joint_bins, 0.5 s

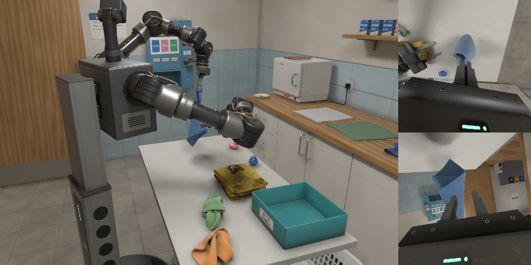R joints 59 36 -65 102 -50 15 52, 488 -31 1032, -9 88 -46, -99 -11 -2, 35. L joints 129 2 -131 82 -58 54 -43, 543 92 1191, -16 -1 -99, 50 86 -9, 3. Torso joints 815. Base. Camera -433 -1229 1533, 56 76 -34, 80 -60 -2

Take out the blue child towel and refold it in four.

132 121 125 115 125 140 120 82 129 114 120 118 123 134 51 1 128 128 128 128
